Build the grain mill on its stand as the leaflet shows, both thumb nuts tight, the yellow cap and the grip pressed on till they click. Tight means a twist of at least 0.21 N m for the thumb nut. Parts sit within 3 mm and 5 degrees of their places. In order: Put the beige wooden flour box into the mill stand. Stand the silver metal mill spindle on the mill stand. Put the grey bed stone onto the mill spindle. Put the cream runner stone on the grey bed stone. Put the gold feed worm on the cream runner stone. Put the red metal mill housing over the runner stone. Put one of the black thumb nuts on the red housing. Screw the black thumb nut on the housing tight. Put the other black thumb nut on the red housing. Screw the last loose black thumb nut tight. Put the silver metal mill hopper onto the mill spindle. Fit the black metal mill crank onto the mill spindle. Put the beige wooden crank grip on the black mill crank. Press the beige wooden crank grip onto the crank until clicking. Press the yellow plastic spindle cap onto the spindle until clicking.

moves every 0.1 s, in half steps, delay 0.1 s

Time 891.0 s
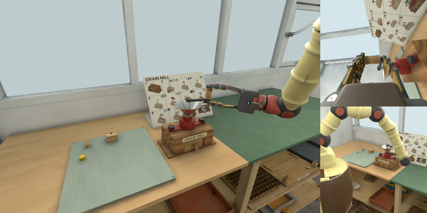C523 R557553410410494544491600496058e600468327

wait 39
R499496496502500500520
hold
hold
hold
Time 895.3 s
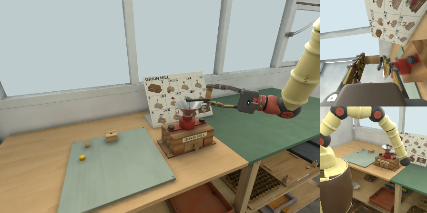C523 R557553410410493544491600497058e600468327

R500496498
hold
hold
hold
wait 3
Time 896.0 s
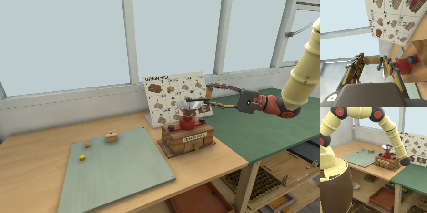C523 R557553410410493544491600497071e600468327

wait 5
R501496496
hold
hold
R501494494492500488500
R503492495485498472500
